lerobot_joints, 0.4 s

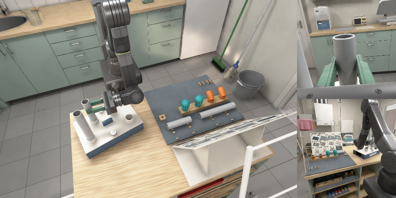R joints 0 49 110 -90 90 -21, 498 -225 178, -1 -100 0, -100 1 0, 33. Torso joints 467. Base. Camera 1084 -108 800, -64 19 -74, 33 94 -5
{"j1.pos": 0.2, "j2.pos": 48.9, "j3.pos": 109.5, "j4.pos": -89.9, "j5.pos": 90.0, "j6.pos": -21.4, "grip.pos": 30, "t1.pos": 467.2, "forward.pos": 0.0, "left.pos": 0.0, "turn_left.pos": 0.0}

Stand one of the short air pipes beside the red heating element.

{"j1.pos": 0.2, "j2.pos": 49.4, "j3.pos": 109.5, "j4.pos": -89.9, "j5.pos": 90.0, "j6.pos": -21.5, "grip.pos": 17, "t1.pos": 467.2, "forward.pos": -0.1, "left.pos": -0.1, "turn_left.pos": 0.0}
